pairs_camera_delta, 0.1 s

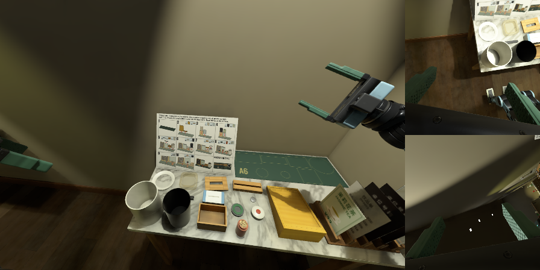R 303 -128 379, -79 -56 27, -47 82 33, 92. L -388 49 323, 20 48 86, 89 28 -36, 110. Base. Camera 632, 0 -79 -62

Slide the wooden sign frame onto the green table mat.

R: position x=+39 y=-11 z=+42 rotation rx=-10.0 ry=-0.7 rz=+17.9 | L: position x=+0 y=+1 z=+1 rotation rx=-0.4 ry=-0.2 rz=-0.1 | base forward=+0 left=+0 turn_left=+0.0
